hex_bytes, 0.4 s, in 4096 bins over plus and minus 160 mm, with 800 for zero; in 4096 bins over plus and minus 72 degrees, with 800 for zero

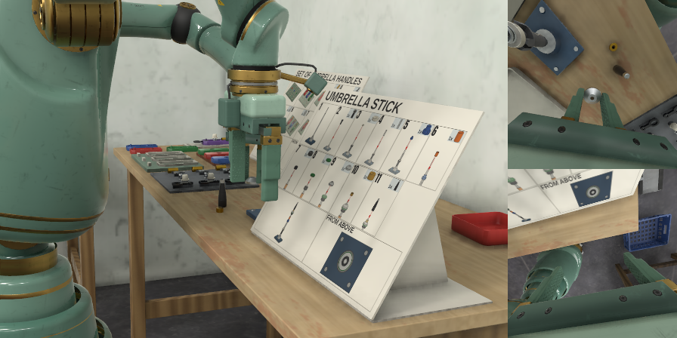R 1 191 873, 0 100 0, 36 0 -93, 110. L 1 289 1377, 0 100 -1, -83 0 56, 31. Base. Camera 353, 0 19 98, 100 -1 0

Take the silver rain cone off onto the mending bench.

8008008008008008000007F18159EE800800800CB6800800800
